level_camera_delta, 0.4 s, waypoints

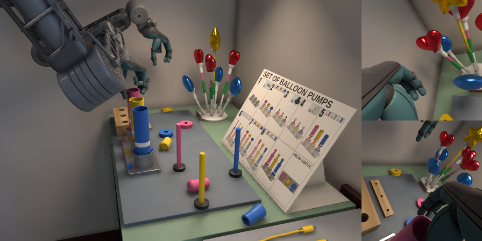R -164 322 1023, 0 100 1, 65 -1 76, 55, tips 16 12 124, 23 81 125, 6 81 125, -10 40 63. L -84 270 1288, 0 100 -1, -63 -1 -78, 56, tips 15 -11 125, 23 -82 126, 6 -83 125, -10 -40 66. Base. Camera 1285, 0 38 92, 100 1 0

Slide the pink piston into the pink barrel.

R500500500500404500500t500500500i500500500m500500500r500500502 L500499499500500500501t500500500i500500500m500500500r500500500 B501500500
